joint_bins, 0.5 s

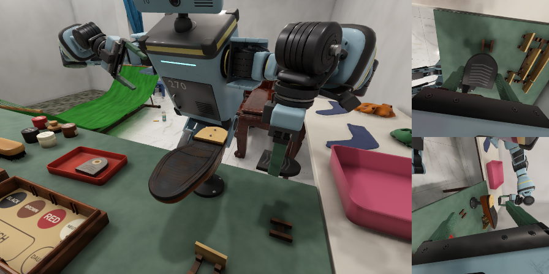R joints 113 52 -66 131 -59 50 -116, 354 -34 279, -14 86 -49, -9 48 87, 110. L joints 121 76 -77 100 93 -104 -63, 461 472 179, -2 -1 -100, 100 4 -2, 70. Torso joints 355. Base. Camera 825 503 400, -77 -43 -47, -50 86 3

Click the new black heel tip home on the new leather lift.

128 128 128 128 128 128 128 254 136 123 135 140 137 117 219 140 128 128 128 128
